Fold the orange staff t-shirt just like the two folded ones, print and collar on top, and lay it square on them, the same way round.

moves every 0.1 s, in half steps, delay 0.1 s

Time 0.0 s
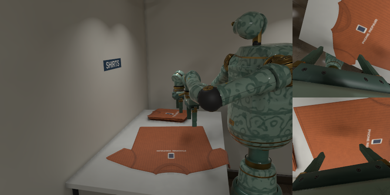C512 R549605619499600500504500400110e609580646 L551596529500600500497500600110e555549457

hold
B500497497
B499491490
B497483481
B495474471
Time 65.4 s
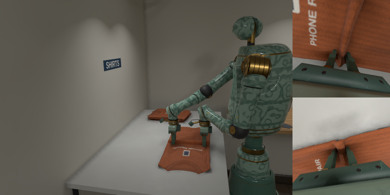C512 R536655602500600499528501596031e597579636 L583656588500600500528500596030e609606521

hold
R502506502
hold
R502508500500500498492 L502506498500500498493
hold
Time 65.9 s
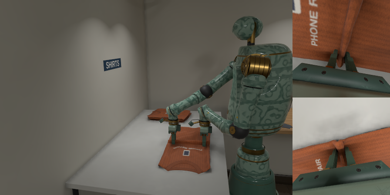C512 R536655602500600499528501596018e597579636 L583656588500600500528500596018e609606521

R502506502 L500506498
hold
R502506500500500500493 L500506498500500500493
hold
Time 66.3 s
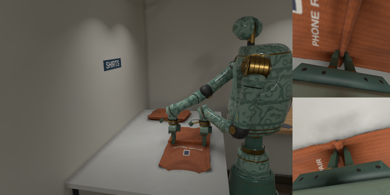C512 R536655602500600500527500596013e597579636 L583656588500600501528499596012e609606521

R502508500500500500493
R502508502500500500493
R502506502 L500506500498500500494
L500506500498500500494
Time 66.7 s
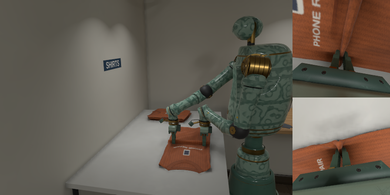C512 R536655602500600500527501596008e597579636 L583656589500600500528500596008e609606521

R502508502 L500506498
hold
hold
hold
R502506502
hold
hold
R502508502
hold
hold
hold
R502506502
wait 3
R502508502 L500508498
hold
L500506498
hold
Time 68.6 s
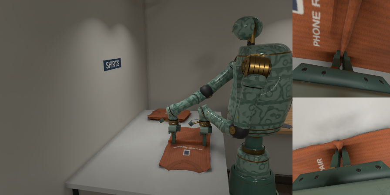C512 R536655602500600499527501596008e597579636 L583656588500600500528500596008e609606521

hold
R502506502
hold
hold
hold
R502508502
hold
hold
hold
R502506502
hold
hold
R502508502
hold
hold
R502506502
hold
hold
R502508502
hold
hold
hold
R502506502
hold
hold
hold
R502508502
hold
hold
R502506502
hold
hold
R502508502
hold
hold
R502506502
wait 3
R502502502 L500500498
R502496502 L500494498
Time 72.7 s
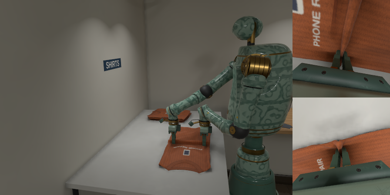C512 R536655602500600500527501596008e597579636 L583656588500600500528500596008e609606521

R499488504 L500488500
R500480502 L500480500
R498472502500502500500 L498472500
R498468502 L498468502
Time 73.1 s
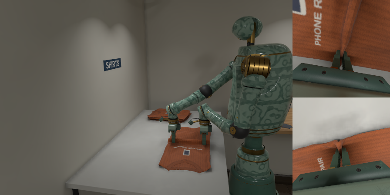C512 R536651602500600500528500596007e597579638 L583653588500600500528500596008e611606522

R498466502 L498466502
R498466500 L498466500
R498466500 L500466500e507498514
R496466501 L500466500e498496510
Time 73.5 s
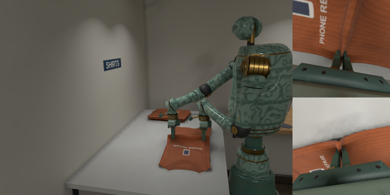C512 R535644602500600500528501596007e596577641 L582645588500600500528500596008e613606525

R496466501 L498466502e492496509
R498466502 L498466502e492498511
R498466500 L498466500e492498511
R498466500 L498466500e490496510
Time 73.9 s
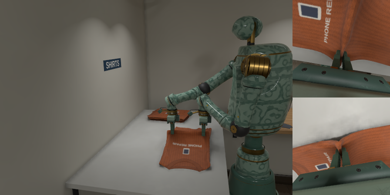C512 R535637603500600500528500596007e595575643 L581638589500600500528500596008e612605527

R498466502 L500466502e460492498
R498468502 L502466502e409482475
R496472501 L498472498e404476472
R496476499 L499478496498500498500e428478481
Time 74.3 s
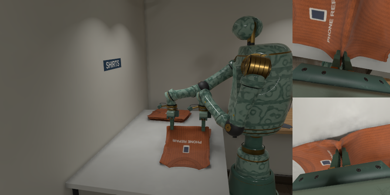C512 R534629603500600500528501596007e594573645 L581630589499600500528500596008e597602524

R500482500 L500484498e451482490
R502486500 L500488498e463486492
hold
hold
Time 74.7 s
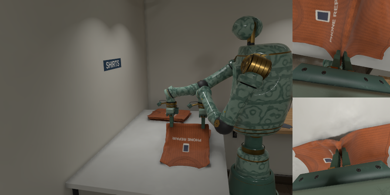C512 R534626603500600500528500596007e593572645 L581627589500600500528500596008e589599522

R500498500
hold
hold
hold
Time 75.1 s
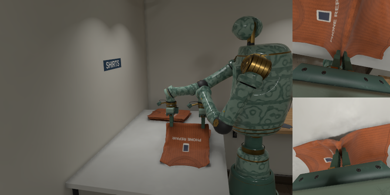C512 R534626603500600500528500596007e593572645 L581627589500600500528500596008e589599522

R500494500 L500494500
R498488500 L500488500e470484498
R496482501 L498482502e458476497
R494476501 L496476501e453472499
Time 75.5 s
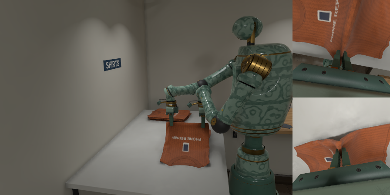C512 R533623603500600500528500596007e592570645 L580624589500600500528500596008e584596522

R493470503 L494470501e445464499
R494466501 L494466501e441456500
R491464502 L494466501e440452502
R491464502 L493464503e444450503
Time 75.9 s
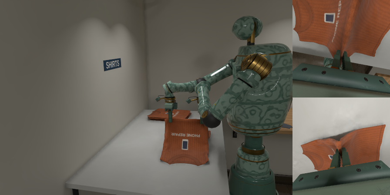C512 R532617603500600500528500596007e590567646 L579617589500600500528500596008e572587522

R491462502 L493464503e450450506
R491462502 L492464500e454448505
R493464503 L492464500498500498500e458448504
R493462503502502498500 L493462503e462446507
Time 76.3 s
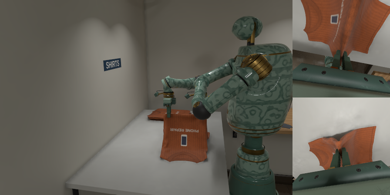C512 R530609604500600500528500596007e588563647 L577610590500600500528500596008e561576523

R491462502 L493464503e464446505
R491464502500500500500 L493464503e467446503
R491464502 L494464501e471446504
R493462503 L491464502e473446503
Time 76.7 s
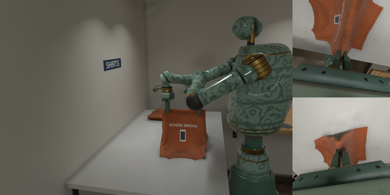C512 R528601605500600500529500596007e586558646 L575602591500600500528500596008e554564524

R492462500 L491464502
R492464500 L493462503
R494462501 L496462501
R496462501 L496464501
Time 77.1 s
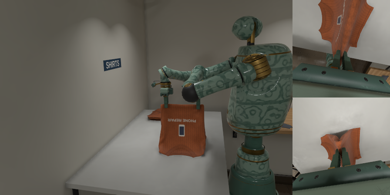C512 R526593605500600500528500596007e584552646 L573594591500600500528500596008e550555525

R498462502 L496464501
R498462502 L498462502e493470507
R498462502 L498462500e493472505
R496462501 L498464500
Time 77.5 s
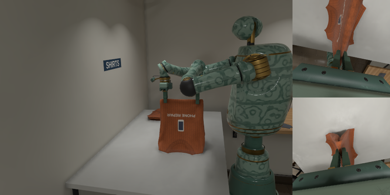C512 R525584605500600500528500596007e582547646 L572586592501600500528500596008e548548525

R496462501 L498464502
R498462500 L498462502e491446502
R498462500 L498462500
R498462502 L498462500
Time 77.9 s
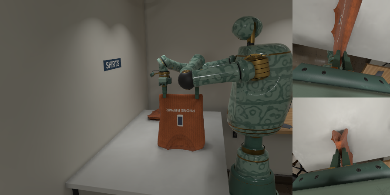C512 R524576605500600500528500596007e581541646 L572577592500600500528500596008e546538526

R498462502 L498462500
R498462502 L498462502
R498462502 L498464502
R498462502 L498464502
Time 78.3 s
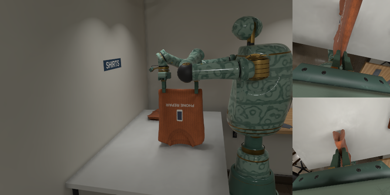C512 R524568606500600500528500596007e580534646 L571569592501600500528500596008e546530526

R498468500 L498468500
R498472500 L500474500e501464496
R498478500 L500480500e502466498
R500486500 L500484500e502480500
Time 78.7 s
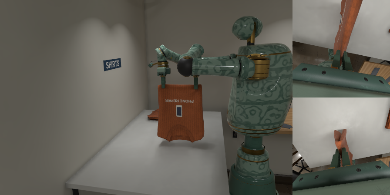C512 R523562606500600501529499596007e580530644 L570564592501600500528500596008e546523525

R500492500 Le500496500
hold
hold
hold
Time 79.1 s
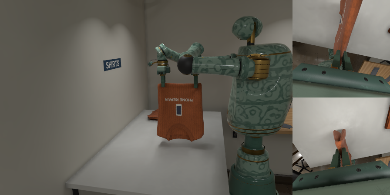C512 R523561606500600501528499596007e580529644 L570563592501600500528500596008e546522525

hold
hold
R502500500
hold
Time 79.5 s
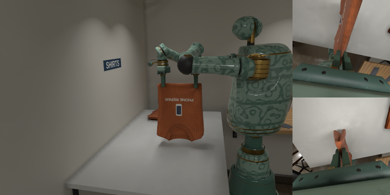C512 R523562606500600501528499596007e580529644 L570563592501600500528500596008e546522525

hold
hold
hold
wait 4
R502498502500502502500 L500498498498502502500
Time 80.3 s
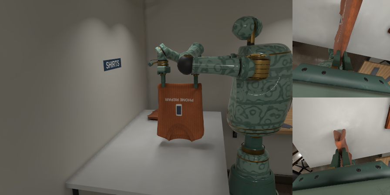C512 R523562606500600501528499596007e580529644 L570563592501600500528500596008e546522525

R501496504498504502500 L498496498498504502500
R501496506496506501500 L498496500498506502500
R502494509495508503500 L495494497495508503500
R502494513495510503500 L493494496495510503500
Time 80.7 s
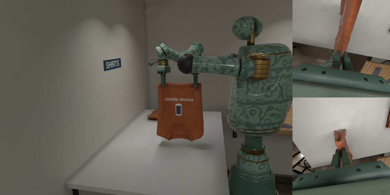C512 R523561607499600498533502595007e581530647 L569562592499600498533503594008e546521526

R503494515493514503500 L491492496493512505500
R502492519493516505500 L489492494491516504500
R502490519493516505500 L487492493491518504500
R502490521491518504500 L489490494493518507500
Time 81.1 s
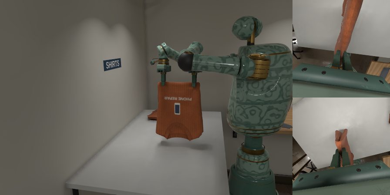C512 R523559611495600493543508590007e582530653 L567561591496600492543509590008e547518527

R502492521491518506500 L487490495493518507500
R502492521491518506500 L487490495491518504500e503478505
R502490521491518504500 L487490495491518506500e505474503
R502490521491518504500 L487490493491518506500
